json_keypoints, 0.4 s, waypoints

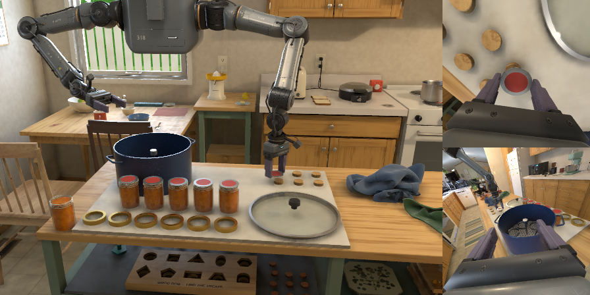R 238 -154 273, 41 89 -21, 91 -42 0, 84. L 326 506 58, 0 0 -100, 75 -66 0, 64. Base. Camera 1730 491 665, -93 -13 -34, -14 99 0
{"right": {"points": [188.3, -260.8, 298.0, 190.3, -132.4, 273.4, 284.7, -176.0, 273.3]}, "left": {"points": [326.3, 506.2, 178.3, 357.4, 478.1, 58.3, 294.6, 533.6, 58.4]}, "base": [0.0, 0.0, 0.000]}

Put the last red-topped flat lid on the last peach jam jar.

{"right": {"points": [188.3, -260.7, 297.8, 190.3, -132.3, 273.2, 284.7, -175.9, 273.1]}, "left": {"points": [317.8, 396.0, 274.6, 345.5, 371.3, 154.6, 290.2, 420.2, 154.5]}, "base": [0.0, 0.1, 0.000]}
